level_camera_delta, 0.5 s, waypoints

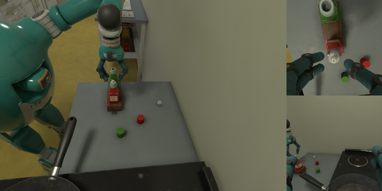R -305 242 25, 91 7 42, 42 6 -91, 126, tips 0 -75 146, 12 74 147, -12 74 147. L -87 413 497, -1 100 0, 100 1 -7, 34, tips 0 25 145, 12 -25 147, -12 -25 147. Base. Camera 594, 6 72 70, 100 -9 0

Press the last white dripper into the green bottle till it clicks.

R500501500500500500500 L555476507500499500499t500500500i500501500m500500500
